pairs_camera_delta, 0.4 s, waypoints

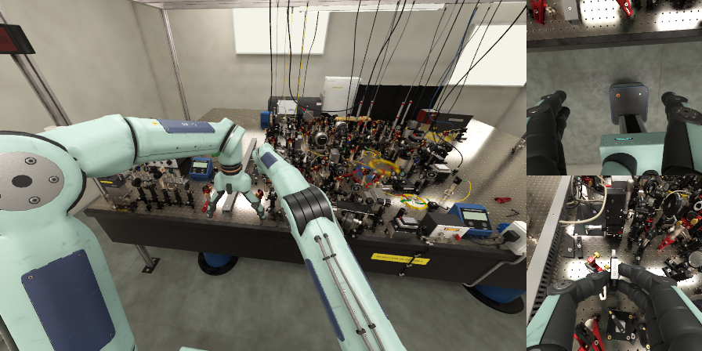R 48 2 998, 14 28 95, 98 10 -18, 7, tips 0 -16 176, 15 13 177, -15 13 178. L -94 130 654, 0 82 57, 99 7 -10, 152, tips 0 92 177, 15 -91 178, -15 -91 178. Camera 1626, 0 -82 -57

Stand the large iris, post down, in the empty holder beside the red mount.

R: position x=+0 y=+14 z=+10 grip=-7 thumb thumb_x=+0 thumb_y=+28 thumb_z=-15 index index_x=+0 index_y=-19 index_z=-9 middle middle_x=+0 middle_y=-23 middle_z=-10
